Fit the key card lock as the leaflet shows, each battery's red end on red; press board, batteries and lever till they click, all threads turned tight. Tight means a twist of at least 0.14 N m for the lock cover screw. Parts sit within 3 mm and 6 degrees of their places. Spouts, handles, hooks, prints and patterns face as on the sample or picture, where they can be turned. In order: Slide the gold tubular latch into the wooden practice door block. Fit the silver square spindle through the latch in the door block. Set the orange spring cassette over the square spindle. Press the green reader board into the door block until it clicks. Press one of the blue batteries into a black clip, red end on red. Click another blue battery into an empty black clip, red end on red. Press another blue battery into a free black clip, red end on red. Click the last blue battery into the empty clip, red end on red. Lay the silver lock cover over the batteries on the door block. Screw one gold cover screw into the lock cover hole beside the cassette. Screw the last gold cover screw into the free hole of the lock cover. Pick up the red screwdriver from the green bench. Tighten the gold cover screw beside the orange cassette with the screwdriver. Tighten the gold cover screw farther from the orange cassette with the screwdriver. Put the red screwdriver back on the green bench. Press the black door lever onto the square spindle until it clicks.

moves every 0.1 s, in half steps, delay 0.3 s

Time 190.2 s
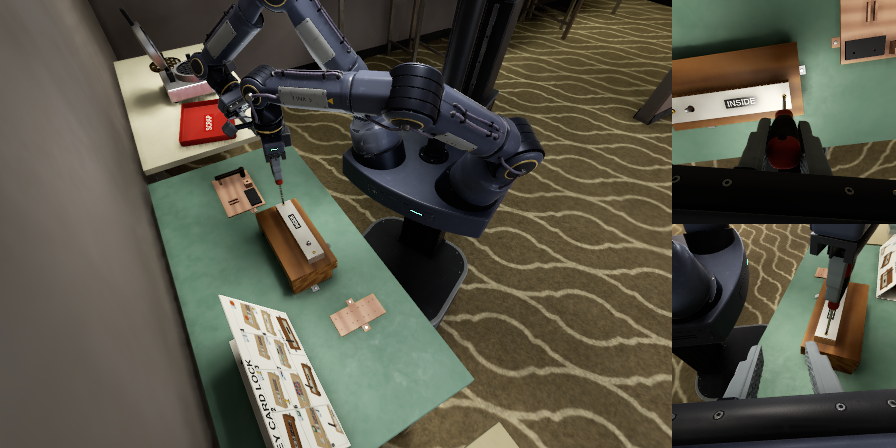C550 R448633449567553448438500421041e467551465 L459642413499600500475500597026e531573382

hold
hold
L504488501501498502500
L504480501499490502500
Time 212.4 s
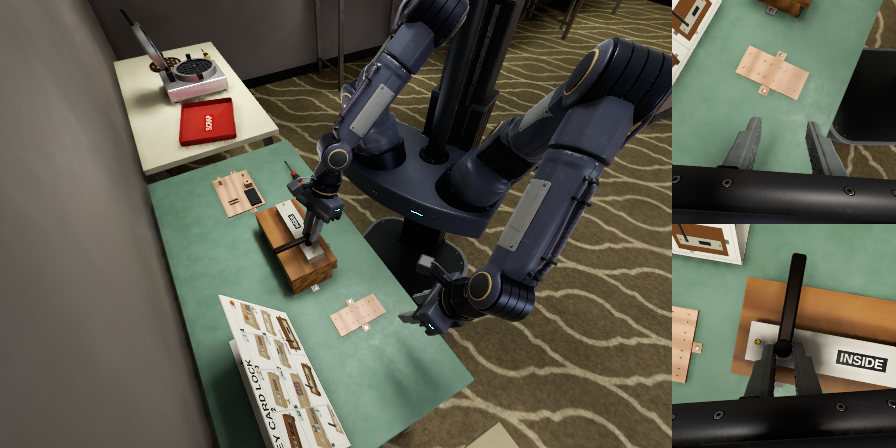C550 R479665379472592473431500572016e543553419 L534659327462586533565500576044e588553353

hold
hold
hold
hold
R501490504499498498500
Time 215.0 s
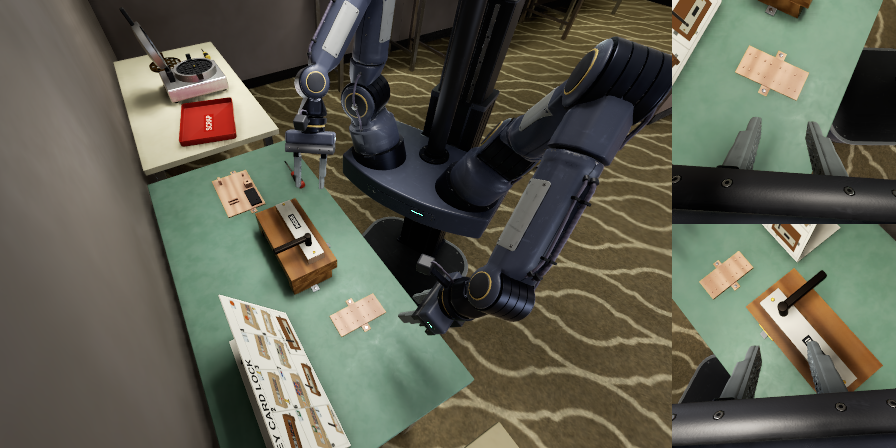C550 R481639397494587451401500511045e521534469 L534659327462587533565500576044e588553353

hold
hold
hold
hold
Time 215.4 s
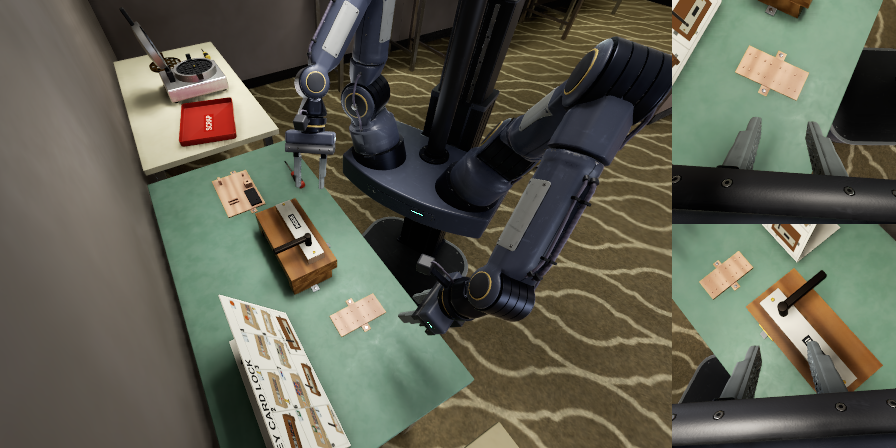C550 R481639397494587451401500511045e522534469 L534659327462587533565500576044e588553353

hold
hold
hold
hold
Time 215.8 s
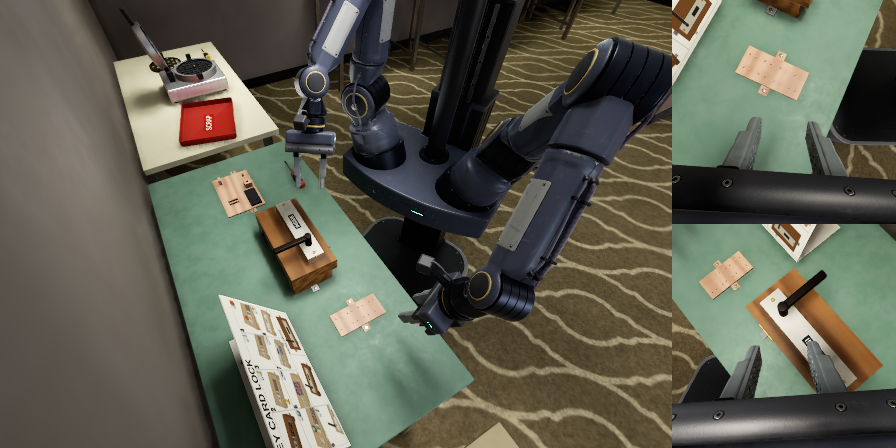C550 R481639397494587451401500511045e522534469 L534659327462587533565500576044e588553353

done
